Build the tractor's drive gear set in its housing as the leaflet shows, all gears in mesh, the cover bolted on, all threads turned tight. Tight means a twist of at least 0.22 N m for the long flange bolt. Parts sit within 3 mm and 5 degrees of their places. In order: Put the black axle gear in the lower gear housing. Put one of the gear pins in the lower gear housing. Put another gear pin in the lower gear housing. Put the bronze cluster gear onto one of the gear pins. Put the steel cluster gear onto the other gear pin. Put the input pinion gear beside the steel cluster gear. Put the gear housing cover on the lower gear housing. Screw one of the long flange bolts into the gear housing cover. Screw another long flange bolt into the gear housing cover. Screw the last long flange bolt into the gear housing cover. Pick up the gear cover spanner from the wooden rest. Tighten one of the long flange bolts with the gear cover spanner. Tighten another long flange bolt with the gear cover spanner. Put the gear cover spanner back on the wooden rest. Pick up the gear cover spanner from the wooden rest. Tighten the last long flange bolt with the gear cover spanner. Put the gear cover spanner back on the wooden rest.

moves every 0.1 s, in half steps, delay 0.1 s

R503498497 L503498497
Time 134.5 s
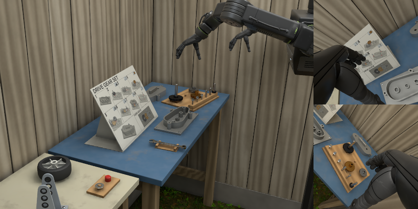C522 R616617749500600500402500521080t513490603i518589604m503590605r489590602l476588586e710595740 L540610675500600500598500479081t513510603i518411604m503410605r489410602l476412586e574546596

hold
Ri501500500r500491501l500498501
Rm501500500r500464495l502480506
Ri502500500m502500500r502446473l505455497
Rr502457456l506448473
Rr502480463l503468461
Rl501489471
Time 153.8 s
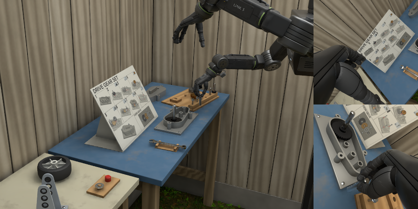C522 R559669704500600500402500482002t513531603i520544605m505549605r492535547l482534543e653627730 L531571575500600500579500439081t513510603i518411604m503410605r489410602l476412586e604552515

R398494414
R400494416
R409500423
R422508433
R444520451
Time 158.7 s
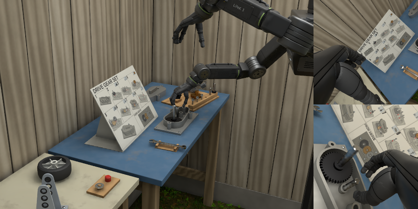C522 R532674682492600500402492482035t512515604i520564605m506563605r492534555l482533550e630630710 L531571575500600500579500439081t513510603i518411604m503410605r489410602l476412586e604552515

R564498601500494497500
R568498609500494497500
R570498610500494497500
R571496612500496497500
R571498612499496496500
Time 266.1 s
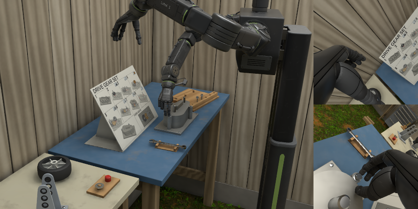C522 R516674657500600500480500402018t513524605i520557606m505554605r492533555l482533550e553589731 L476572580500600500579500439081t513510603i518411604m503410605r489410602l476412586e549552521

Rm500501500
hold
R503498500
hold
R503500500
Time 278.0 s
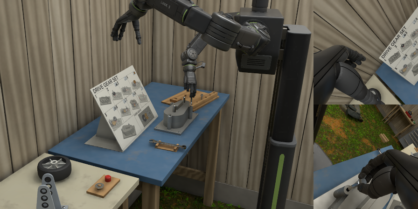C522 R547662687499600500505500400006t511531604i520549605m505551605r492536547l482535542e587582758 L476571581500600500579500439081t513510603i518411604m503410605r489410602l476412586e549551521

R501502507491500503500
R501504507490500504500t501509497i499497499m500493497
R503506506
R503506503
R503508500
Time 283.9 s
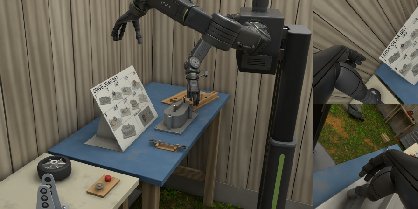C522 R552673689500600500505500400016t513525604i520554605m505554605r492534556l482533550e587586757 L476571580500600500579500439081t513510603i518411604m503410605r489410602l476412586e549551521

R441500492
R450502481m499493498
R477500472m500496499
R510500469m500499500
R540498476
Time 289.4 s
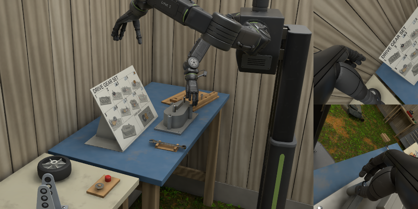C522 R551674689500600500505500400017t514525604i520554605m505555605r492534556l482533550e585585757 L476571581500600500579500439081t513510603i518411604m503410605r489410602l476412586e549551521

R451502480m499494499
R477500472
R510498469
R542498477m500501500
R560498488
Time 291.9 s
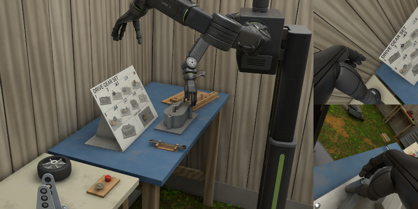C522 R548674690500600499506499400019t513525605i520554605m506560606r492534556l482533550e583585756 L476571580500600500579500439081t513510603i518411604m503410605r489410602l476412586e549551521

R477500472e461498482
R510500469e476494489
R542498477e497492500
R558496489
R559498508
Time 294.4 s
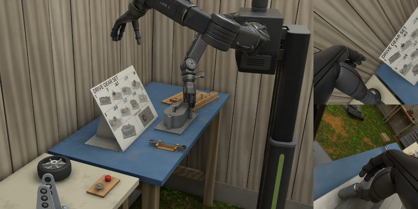C522 R548674685499600500505500400021t506520604i520554605m505554605r492534556l482533550e580584755 L476572580500600500579500439081t513510603i518411604m503410605r489410602l476412586e549551521

R496500531t504503500
R464500523t501501500
R444500511t499500500
R439500494
R448500480
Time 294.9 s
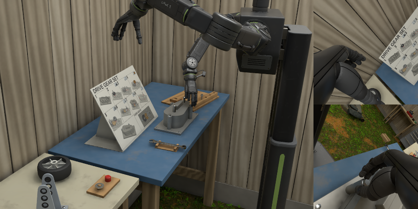C522 R550674689500600499506499400018t514525604i520554605m506557606r492534556l482533550e583585756 L476571580500600500579500439081t513510603i518411604m503410605r489410602l476412586e549551521

R477500472e462496483
R510498469e476494489
R542498477
R560498488e524502511
R559498508e543504520
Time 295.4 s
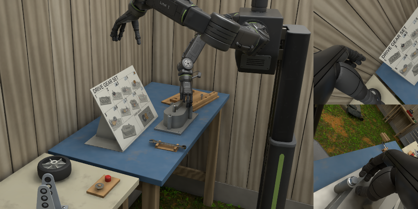C522 R543675686500600500505500400016t513525604i520554605m505554605r492534556l482533550e577585753 L475572581500600500579500439081t513510603i518411604m503410605r489410602l476412586e549551521

R552500523t505502500e549506520
R526500531t508506500
R495498532t503503500
R464498523t500501500
R445500508
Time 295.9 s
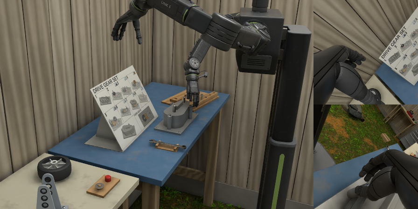C522 R552674689500600500505500400016t514525605i520554605m505554605r492534556l482533550e585585757 L476571581500600500579500439081t513510603i518411604m503410605r489410602l476412586e549552521

R441500492
R451500480
R477500472
R510500469
R540498476e499492501
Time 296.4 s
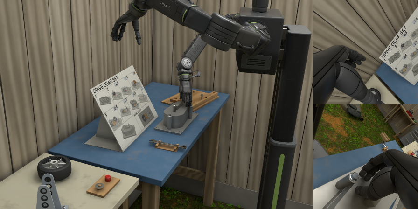C522 R542674687500600500506500400016t513525605i520554605m505554605r492534556l482533550e579587754 L476572580500600500579500439081t513510603i518411604m503410605r489410602l476412586e549551521

R560498488
R559498508
R552500523
R527500532t509506500
R497498532
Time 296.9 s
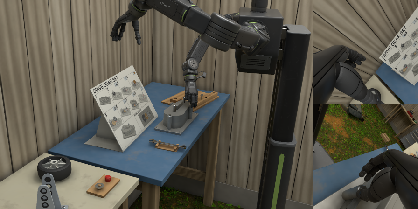C522 R550674686500600500505500400019t510522605i520554605m505554605r492534556l482533550e582585756 L476572581500600500579500439081t513510603i518411604m503410605r489410602l476412586e549552521

R464500523t501501500
R445500508
R441500492
R450500481
R477500472
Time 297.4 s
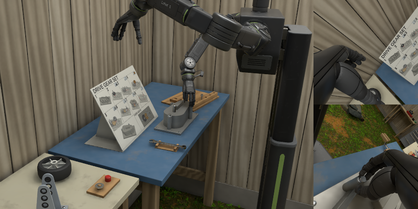C522 R546674689500600500506499400019t513525605i521557606m506556606r492534556l482533550e582586755 L476571580500600500579500439081t513510603i518411604m503410605r489410602l476412586e549551521

R510498469e476496489
R540498476
R560498488t499500500
R559498508
R552500523t504503499
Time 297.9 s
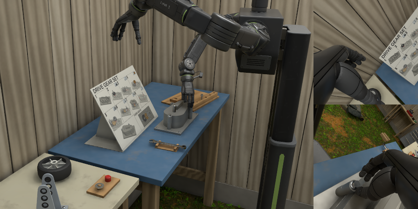C522 R545674685500600500505500400017t511524605i520554605m505554605r492534556l482533550e579585754 L476572581500600500579500439081t513510603i518411604m503410605r489410602l476412586e549552521

R526500531t506507499
R496500531t502502499
R464500523
R446498509
R441498492
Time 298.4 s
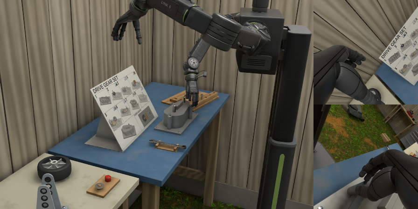C522 R550674689500600500505500400017t513525604i520554605m506556606r492534556l482533550e584585757 L476571580500600500579500439081t513510603i518411604m503410605r489410602l476412586e549552521

R448500483e454504477
R467500482
R483500488t500500501
hold
hold
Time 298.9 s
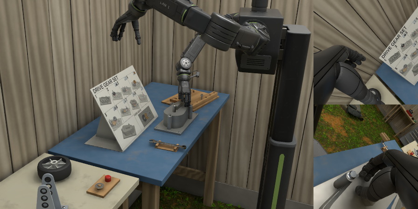C522 R541674687500600500505500400016t513525604i520554605m505554605r492534556l482533550e578586753 L475572581500600500579500439081t513510603i518411604m503410605r489410602l476412586e549551521

hold
hold
R500474500500504500500t500498500i500503500m500503500
R505450506500510500500t500492500i500508500m500508500
R519446532500518500500t500490500i500510500m500510500
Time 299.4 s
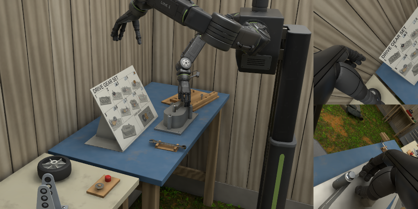C522 R541674687500600500505500400017t513524605i520554605m505554605r492534556l482533550e578585753 L476571580500600500579500439081t513510603i518411604m503410605r489410602l476412586e549551521

R534460566500528500500
R548484595500534500500
R554504611500538500500
R558516618500540500500
R559522620501542499500
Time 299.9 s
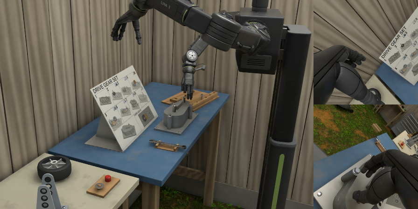C522 R546667697500600500490500401036t513515605i520564605m505564605r492534556l482533550e594580761 L476571580500600500579500439081t513510603i518411604m503410605r489410602l476412586e549551521

R559524622501542499500
R561524621501542499500
R559522622501542499500
R559522620500540500500
R554520611501538501500
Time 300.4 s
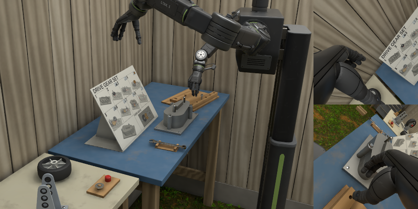C522 R557671721500600500462500408037t513515605i520564605m505564605r492534556l482533550e616577763 L476571581500600500579500439081t513510603i518411604m503410605r489410602l476412586e549551521

R549518599501532501500
R540516581503522500500
R530512562501514499500
R520508539
hold
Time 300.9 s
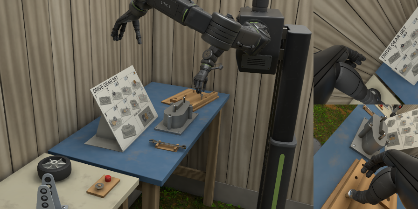C522 R567675742500600500442500419037t513515605i520564605m505564605r492534556l482533550e625574762 L476571581500600500579500439081t513510603i518411604m503410605r489410602l476412586e549551521

hold
hold
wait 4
R500498497
hold
hold
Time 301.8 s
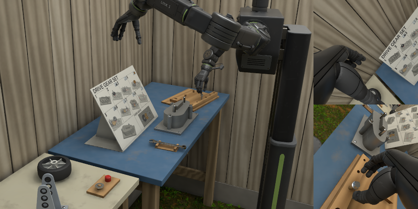C522 R568676745500600500441500419037t513515605i520564605m505564605r492534556l482533550e625574762 L476571581500600500579500439081t513510603i518411604m503410605r489410602l476412586e549551521

hold
hold
R503508497t500507500i500496500m500495500
R504514499
R503520500t500507500i500495500m500495500
R503522500t500506500i500496500m500495500
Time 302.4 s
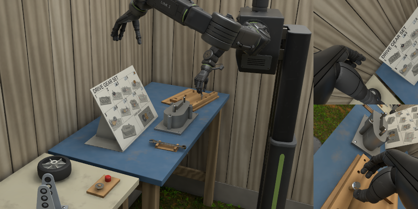C522 R568677744500600500441500419029t513519605i520561605m505561605r492534556l482533550e625575762 L476571581500600500579500439081t513510603i518411604m503410605r489410602l476412586e549551521

R501520499t500505500i500496500m500495500
R501516499t500505500i500496500m500495500
Rt500505500i500496500m500495500
R501504499t500506500i500496500m500495500
Ri500496500m500495500
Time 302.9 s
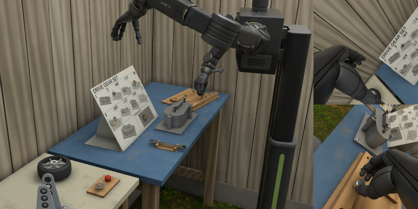C522 R568680744500600500441500420015t513527605i520555605m505553605r492534556l482533550e622576762 L476571581500600500579500439081t513510603i518411604m503410605r489410602l476412586e549551521

Rt500501499i500496500m500498499
Ri500495500m500500499
Rt500505499i499500500m500497499
Rt500510498i499499499m500495499r500500499
Rt500512497i499499499r500500497l501500498
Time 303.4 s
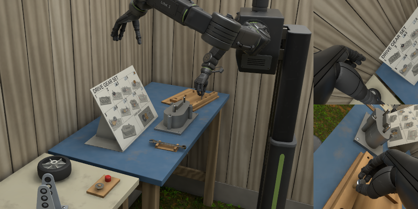C522 R568681744500600500441500419009t513528605i520550605m505551605r492534556l482533550e622576762 L476571581500600500579500439081t513510603i518411604m503410605r489410602l476412586e549551521

R503496500i500497499m500494498
R503476500t500509497
R499454496r500500498l500500498
R484438480500498503500r500500498
R466436461501496501500
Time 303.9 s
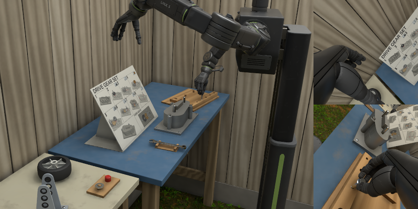C522 R568678744500600500441500419007t513531605i520551605m506551606r492534553l482533547e624575762 L476571581500600500579500439081t513510603i518411604m503410605r489410602l476412586e549551521

R446446439500492500500m499493497r500500498l501501498
R431456423500492500500
R421466412500490500500
R417468408500492500500r500501498l500500499
R417470408500490500500
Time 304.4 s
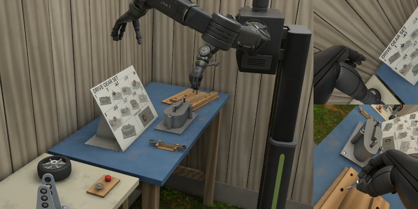C522 R559668735500600501444500417007t513531605i520550605m505551606r492534550l483534545e622575763 L476571581500600500579500439081t513510603i518411604m503410605r489410602l476412586e549551521

R417468408500492500500
R417468408499492501500e411514498
R417470408499492501500
R417470408499490501500r499501499l500501499
R420472411500490500500
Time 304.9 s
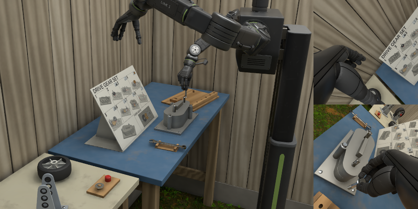C522 R541662715500600500450501414007t513531605i520550605m505551606r492535548l482534544e607578763 L476571581500600500579500439081t513510603i518411604m503410605r489410602l476412586e549551521

R428480417
R438490427501494501500t500510497i499496499m500493497r500501499
R454506445
R469516464t500512496i499496498m500492496
R484516480
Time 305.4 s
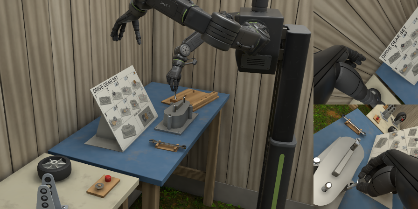C522 R526659700501600501454501411006t513531605i520550605m505551606r491536547l482535543e589581759 L476572581500600500579500439081t513510603i518411604m503410605r489410602l476412586e549551521

R495510491t499510497i499497499
Rt499508497i500498499m499494497
hold
hold
Ri499498500
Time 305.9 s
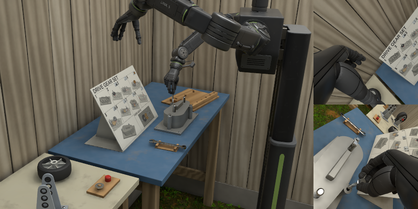C522 R524662697500600501455501411006t513531605i520550604m505551605r491536547l482535543e585583757 L476571581500600500579500439081t513510603i518411604m503410605r489410602l476412586e549551521

hold
R503502503497500506500
R504502504495500510500
R504504504495500510500
R506504503
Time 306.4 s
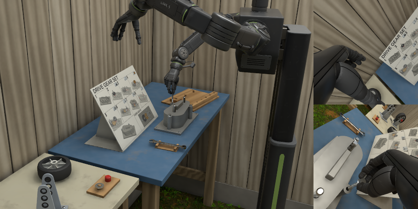C522 R524662697498600500455499411006t513531604i519550605m505551605r491536547l482535543e586583758 L476572580500600500579500439081t513510603i518411604m503410605r489410602l476412586e549551521

R504506502
R503508500
R503508500
R501510499
R503514500
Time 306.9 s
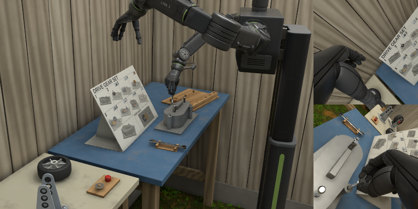C522 R524663698496600499455497411006t513531604i519550605m505551605r491536547l482535543e587584758 L476571581500600500579500439081t513510603i518411604m503410605r489410602l476412586e549551521

R503520500
R503522500
R501524499
R500524500
R503526500
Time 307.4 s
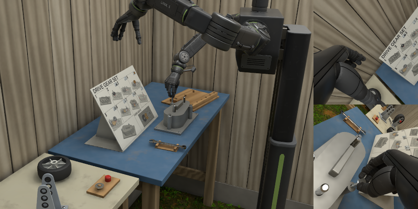C522 R524667698496600499455497411006t513531604i519550605m505551605r491536547l482535543e586586757 L476571581500600500579500439081t513510603i518411604m503410605r489410602l476412586e549551521

R503524500
R503524500t498507498
R503520500
R501514499e490504495
R501508499e492500497
